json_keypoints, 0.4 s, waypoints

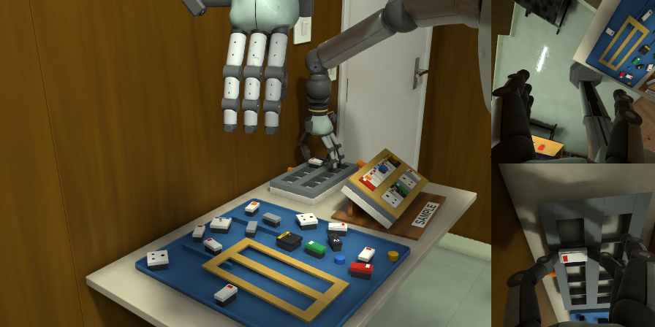R 478 -646 60, 0 1 -100, -91 41 1, 44, tips 0 -32 144, 23 78 144, 0 30 146, -23 78 144. L 419 245 456, 0 0 -100, 0 -100 0, 126, tips 0 76 145, 23 -74 147, 0 -74 147, -23 -74 147. Base. Camera 279 813 598, 27 -90 -35, -96 -28 -2
{"right": {"points": [478.4, -647.4, 180.0, 507.5, -659.2, 59.9, 448.9, -633.0, 60.2], "thumb": [0.0, -31.7, 144.3], "index": [23.0, 78.5, 144.3], "middle": [0.0, 30.2, 145.8], "ring": [-23.0, 78.5, 144.3]}, "left": {"points": [418.9, 244.9, 576.2, 418.7, 171.9, 456.1, 418.6, 318.0, 456.2], "thumb": [0.0, 75.7, 144.9], "index": [23.0, -74.1, 146.5], "middle": [0.0, -74.1, 146.5], "ring": [-23.0, -74.1, 146.5]}, "base": [0.0, 0.0, 0.000]}

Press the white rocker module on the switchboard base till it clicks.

{"right": {"points": [477.9, -647.1, 202.7, 508.7, -659.6, 82.5, 447.0, -632.0, 82.8], "thumb": [0.0, -33.8, 144.3], "index": [23.0, 93.6, 136.6], "middle": [0.0, 31.5, 145.9], "ring": [-23.0, 93.6, 136.6]}, "left": {"points": [418.6, 245.3, 576.2, 418.6, 172.2, 456.2, 418.4, 318.3, 456.1]}, "base": [0.0, 0.1, 0.000]}
